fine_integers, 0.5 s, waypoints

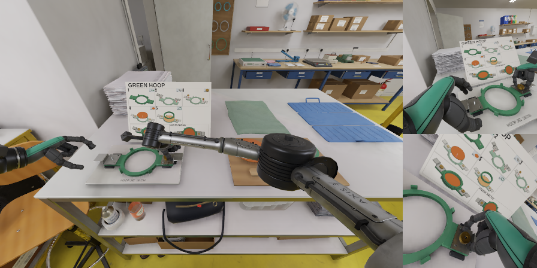R 509 137 45, 0 0 -100, 99 -11 0, 3, tips 2 35 124, 31 61 125, 6 45 69, -10 41 62, -21 40 56. L 437 410 123, 22 -57 -79, -97 0 -26, 66, tips 15 -6 124, 24 -87 125, 6 -87 126, -10 -41 66, -21 -39 60. Base. Head 0 38. Camera 90 -3 496, 78 0 -62, 0 -100 0
50900,13742,4507,-23353,-20960,18,301,178,3459,12430,3077,6066,12520,648,4455,6944,-972,4149,6228,-2141,4044,5611,43735,40953,12290,18770,-20315,8719,6587,1513,-627,12445,2417,-8722,12530,646,-8707,12570,-1007,-4050,6600,-2148,-3875,5966,0,0,0,-12,6637

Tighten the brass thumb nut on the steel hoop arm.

50586,14239,4519,-23229,-21071,18,0,1715,4567,12100,2144,4564,11878,648,4451,6860,-976,4147,6191,-2081,4050,5523,43643,41156,12245,18759,-20303,8746,6602,1516,-580,12445,2418,-8790,12531,648,-8689,12567,-1010,-4050,6537,-2124,-3872,5972,-8,29,0,-7,6635
